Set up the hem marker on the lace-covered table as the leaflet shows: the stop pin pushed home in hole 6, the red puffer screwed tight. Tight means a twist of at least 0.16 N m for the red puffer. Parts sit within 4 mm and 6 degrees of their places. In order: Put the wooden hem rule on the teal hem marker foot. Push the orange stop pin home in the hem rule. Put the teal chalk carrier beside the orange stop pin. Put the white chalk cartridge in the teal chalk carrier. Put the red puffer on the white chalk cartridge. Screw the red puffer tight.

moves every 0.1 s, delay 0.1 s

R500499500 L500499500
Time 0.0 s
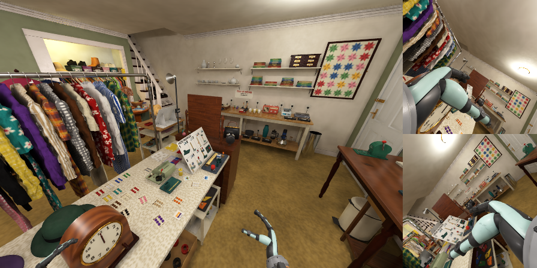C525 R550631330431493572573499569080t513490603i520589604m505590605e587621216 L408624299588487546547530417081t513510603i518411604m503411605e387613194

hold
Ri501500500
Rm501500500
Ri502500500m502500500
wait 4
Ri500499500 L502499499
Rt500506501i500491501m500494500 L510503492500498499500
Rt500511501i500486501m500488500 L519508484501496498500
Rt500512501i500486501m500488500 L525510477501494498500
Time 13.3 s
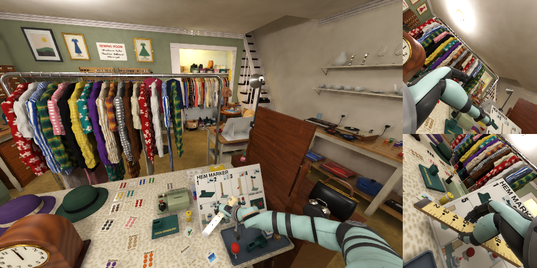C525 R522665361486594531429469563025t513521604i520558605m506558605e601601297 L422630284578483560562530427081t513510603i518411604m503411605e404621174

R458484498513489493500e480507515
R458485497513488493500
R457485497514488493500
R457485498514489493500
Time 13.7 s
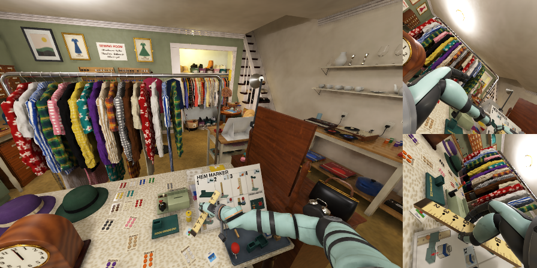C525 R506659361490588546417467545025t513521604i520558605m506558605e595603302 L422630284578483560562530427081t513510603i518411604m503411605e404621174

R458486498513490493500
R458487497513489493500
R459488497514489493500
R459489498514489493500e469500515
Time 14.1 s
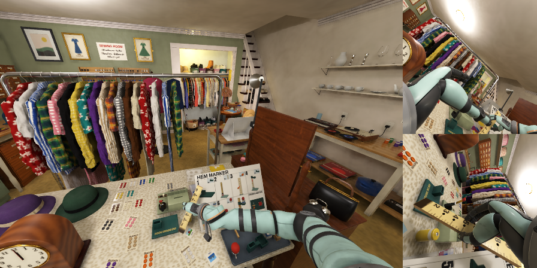C525 R487654361490578561408470524025t513521604i520558605m506558605e583606308 L422630284578483560562529427081t513510603i518411604m503411605e404621174

R459490498514489493500
R459491498514489493500
R460493498513490493500
R461495498513490492500
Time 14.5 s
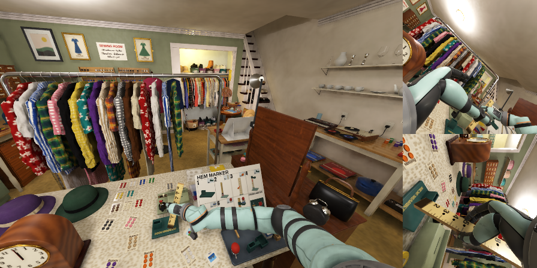C525 R469650361487565575403478503025t513521604i520558605m506558605e568607314 L422630284578483560562529427081t513510603i518411604m503411605e404621174

R463497498513490492500
R465499498513490493500
R469500498512490493500
R475501499511492494500
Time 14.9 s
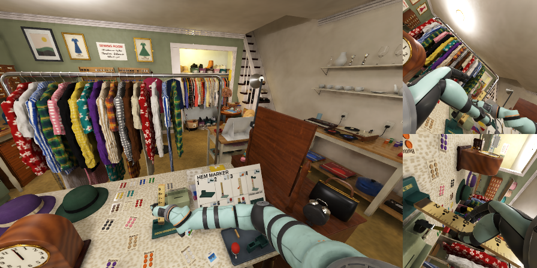C525 R452650362482551584402491485024t513521604i520558605m506558605e553606317 L422630284578483560562529427081t513510603i518411604m503411605e404621174

R483501499508494495500e480495503
R489500499505495497500e486494503
R495499500503497498500
hold
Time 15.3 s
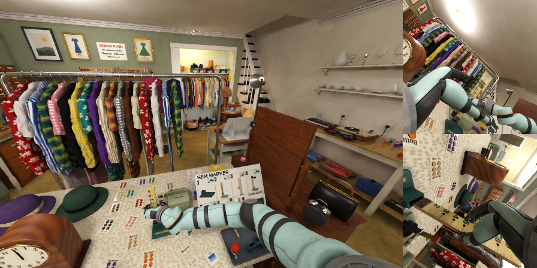C525 R444650362478543588403500476024t513521604i520558605m506558605e545604318 L422630284578483560562529427081t513510603i518411604m503411605e404621174

hold
hold
R501498499
R501500499
R502502499501500501500
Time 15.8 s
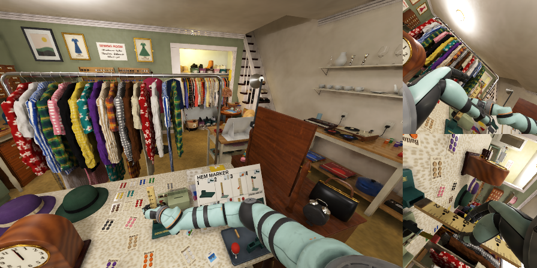C525 R444650362478542588403501475024t513521604i520558605m506558605e544604318 L422630284578483560562530427081t513510603i518411604m503411605e404621174

R502504498501499502500
R502504498
R501504499
R501504499
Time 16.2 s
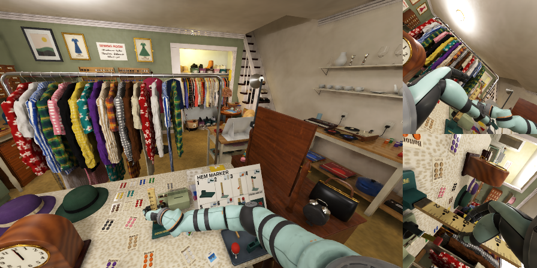C525 R445653362477541588403499475024t513521604i520558605m506558605e544606317 L422630284578483560562530427081t513510603i518411604m503411605e404621174

R501504499
R501504500
R501504500
R501504499
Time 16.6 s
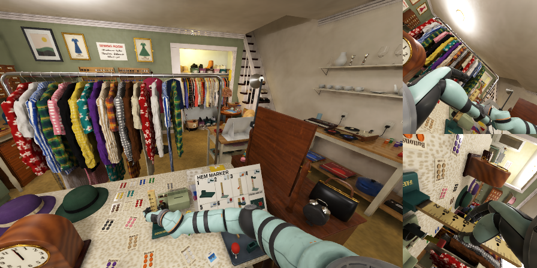C525 R444655362476541588403499474024t513521604i520558605m506558605e544608315 L422630284578483560562529427081t513510603i518411604m503411605e404621174

R501504499
R501504499
R501504499
R502504499
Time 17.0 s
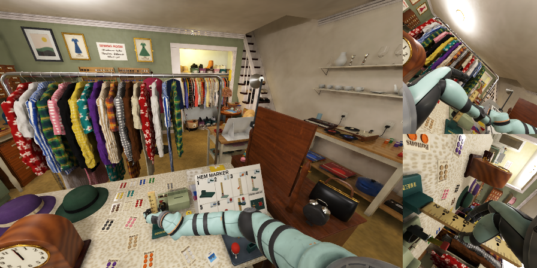C525 R444658362476541588403499474024t513521604i520558605m506558605e543609314 L422630284578483560562529427081t513510603i518411604m503411605e404621174

R501504499
R501504500
R501504500
R501503499
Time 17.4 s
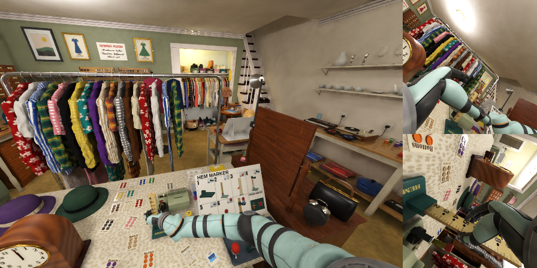C525 R445660362477541588403499475024t513521604i520558605m506558605e542611312 L422630284578483560562529427081t513510603i518411604m503411605e404621174

R501504499
R501504499
R501503499
R501501499
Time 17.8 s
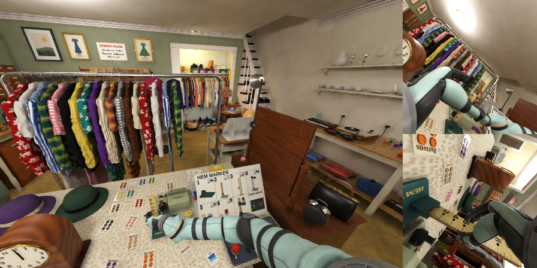C525 R444663362477541588403499474024t513521604i520558605m506558605e541613311 L422630284578483560562529427081t513510603i518411604m503411605e404621174

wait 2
R501499500
Rt502515496i499493498m499492497
Rt501505499i500498499m500497499
Rt500499500i500501500m500501500
Rt500499500i500501500
Rt500499500i500502500m500502500
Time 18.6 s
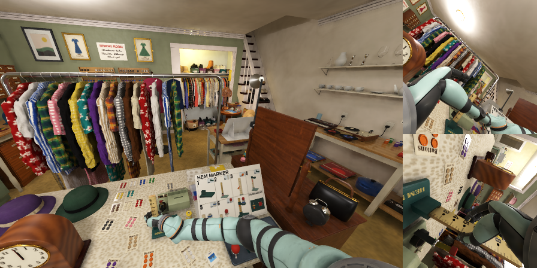C525 R444663362477541588403499475027t513519604i520559605m506559605e541613311 L422630284578483560562530427081t513510603i518411604m503411605e404621174

R501498499t500498500i500502500m500502500
Rt500495500i500506500m500506500
Rt500493500i500506500m500506500
Rt500495500
hold
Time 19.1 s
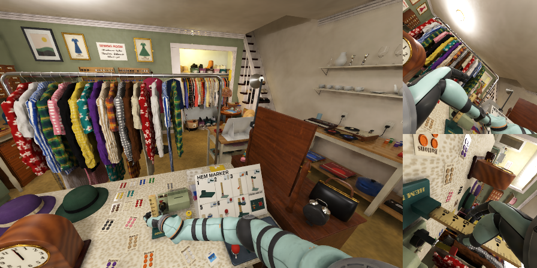C525 R444663361477541588403499475039t513513604i520565605m506565605e541613310 L422630284578483560562530427081t513510603i518411604m503411605e404621174

hold
hold
R502497497
R505492487
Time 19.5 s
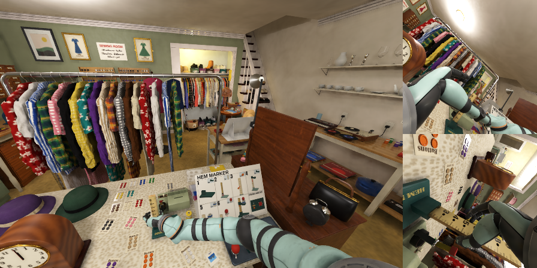C525 R444663361477541588403499475042t513512604i520566605m506566605e541613310 L422630284578483560562529427081t513510603i518411604m503411605e404621174

R511489478500501500500
R527492481497506502500
R543497490493511504500e539506496
R551500496491514504500
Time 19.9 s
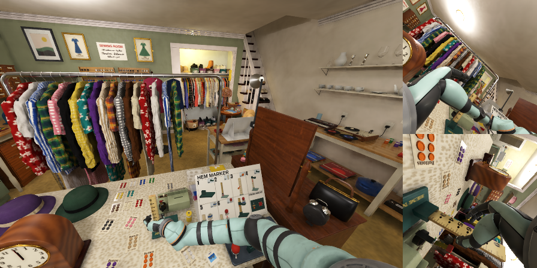C525 R450660355480543588402498478042t513512604i520566605m506566605e550614310 L422630284578483560562529427081t513510603i518411604m503411605e404621174

R553501499490515505500
R553502501491514505500
R554503501491514505500
R553502500491515505500e539500484
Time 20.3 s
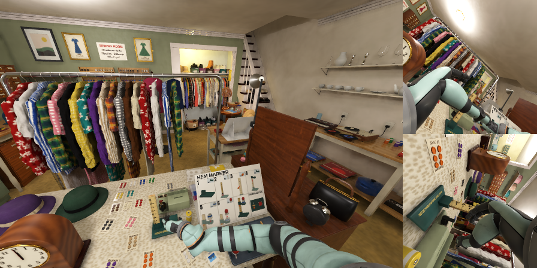C525 R473661353494554584401489500042t513512604i520566605m506566605e568616306 L422630284579483560562530427081t513510603i518411604m503411605e404621174

R553501500491515505500e537497484
R553501501492514505500e537495482
R553502501492514506500e535494481
R553502500491514506500e534491481
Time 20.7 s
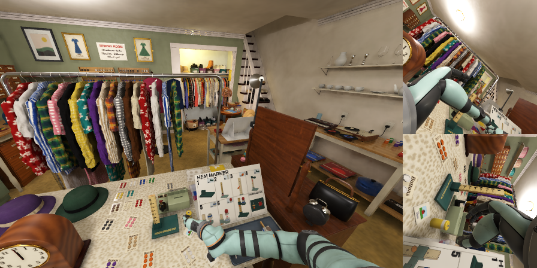C525 R496663353506566575404483522042t513512604i520566605m506566605e584615299 L422630284579483560562530427081t513510603i518411604m503411605e404621174

R554502500491514505500e533489482
R553502500492514505500e531487482
R552502499492514505500e529485483
R552501500491514505500
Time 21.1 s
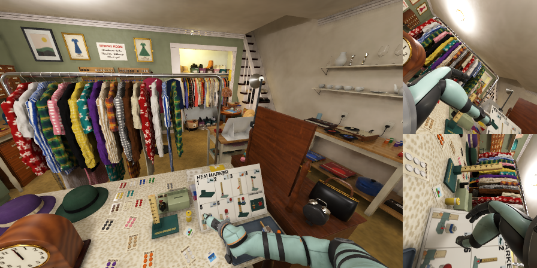C525 R522665352515577562414479547042t513512604i520566605m506566605e602608289 L422630284579483560562530427081t513510603i518411604m503411605e403621174

R552503500491514505500
R552503499491514504500
R553502499491514504500
R552502499491514505500
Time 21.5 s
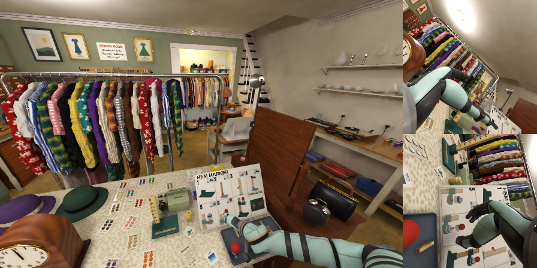C525 R546666351520586546428481566042t513512604i520566605m506566605e613598282 L422630284579483560562530427081t513510603i518411604m503411605e403621174

R552503499491514505500e517474492
R552504499491514504500e515473494
R552504499491514504500e512474495
R551504499491513504500
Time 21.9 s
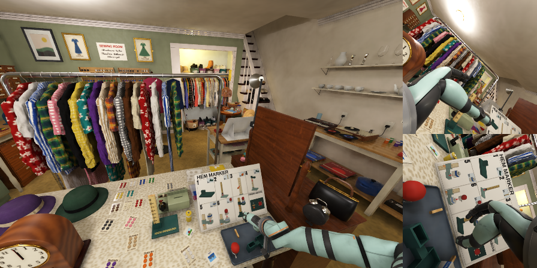C525 R566668350521593531443486581042t513512604i520566605m506566605e618589279 L422630284579483560562530427081t513510603i518411604m503411605e403621174

R550504499491513503500
R545505498491511503500
R539503499493509502500
R531502499495508501500
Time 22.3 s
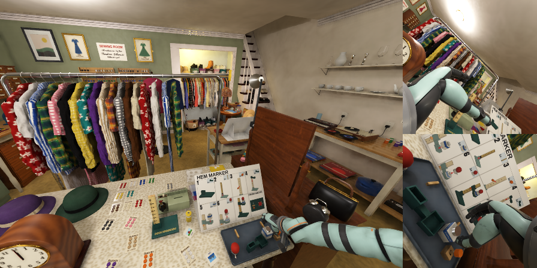C525 R588671349519597514459494591042t513512604i520566605m506566605e621580278 L422630284579483560562530427081t513510603i518411604m503411605e403621174

R522501499496506501500
R512500500
hold
hold
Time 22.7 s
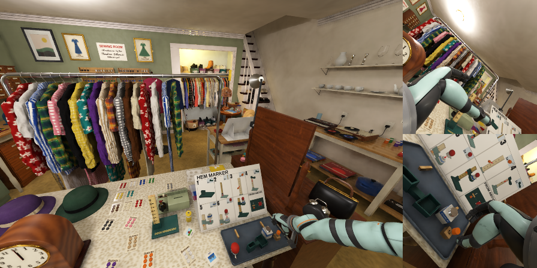C525 R598673348518598507467499594042t513512604i520566605m506566605e622576279 L422630284579483560562530427081t513510603i518411604m503411605e403621174

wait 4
R499498500
hold
hold
hold
R500506500t500506500i500495500m500495500
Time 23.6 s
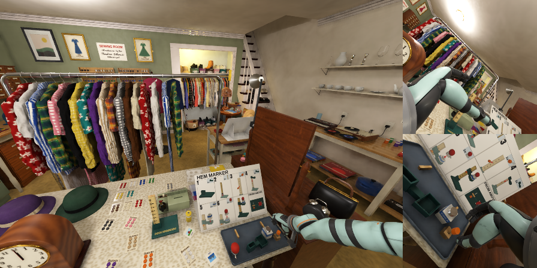C525 R598673349518598507467499594042t513512604i520566605m506566605e622576279 L422630284579483560562530427081t513510603i518411604m503411605e403621174

R501513500500501499500
R501516500i500495500m500495500
R502515501500500499500t500505500i500498500
R502512501t500501500
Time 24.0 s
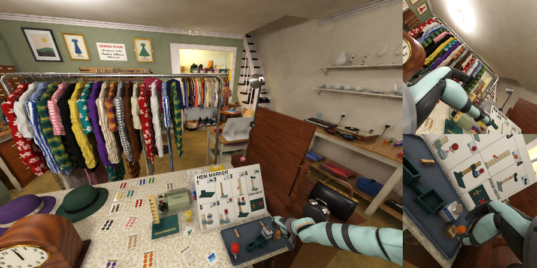C525 R599679349519598507468500595031t513517604i520561605m506561605e621581279 L422630284579483560562530427081t513510603i518411604m503411605e403621174

R501509501t500505499i500497500m500497499
Rt500499500i500499500m499500500
R500500499m500501500
Ri500501500
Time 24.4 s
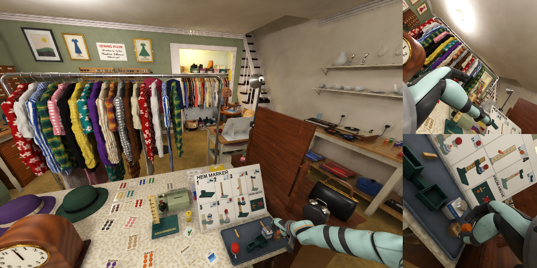C525 R599682349520598507468500595027t513520604i520559605m505560605e619585279 L422630284579483560562530427081t513510603i518411604m503411605e403621174

hold
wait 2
Rt500505500i500496500m500495500
hold
Rt500505500i500496500m500495500
